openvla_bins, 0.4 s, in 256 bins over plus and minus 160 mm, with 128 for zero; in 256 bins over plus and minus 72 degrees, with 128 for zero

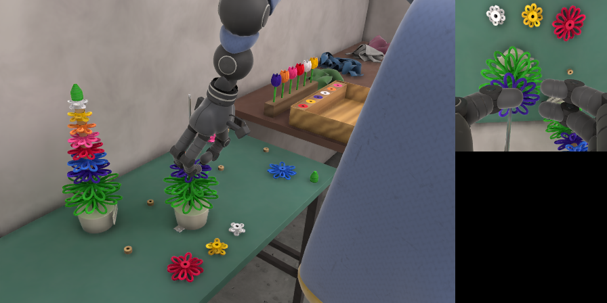R -68 32 907, -30 78 54, -61 28 -74, 19, tips 0 -21 157, 15 20 159, -15 21 159. Camera 674, 3 -87 -49

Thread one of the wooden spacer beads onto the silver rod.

82 164 94 124 131 114 38 128 128 128 128 129 128 128 128 128
